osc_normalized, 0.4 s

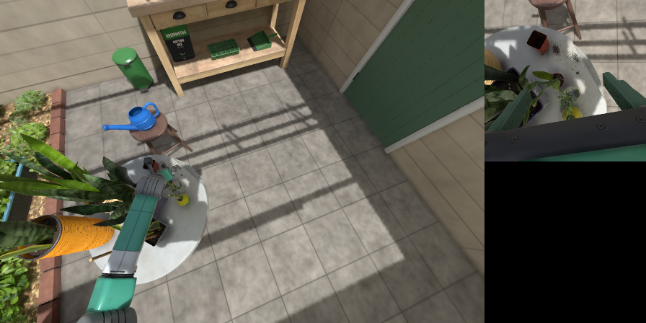R 447 381 812, 44 33 -84, 60 -80 0, 110. Camera 256 3 1527, 36 2 -93, 5 -100 0

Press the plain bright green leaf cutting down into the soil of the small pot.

[0.002, 0.006, 0.001, 0.000, 0.000, 0.000, -1.00]
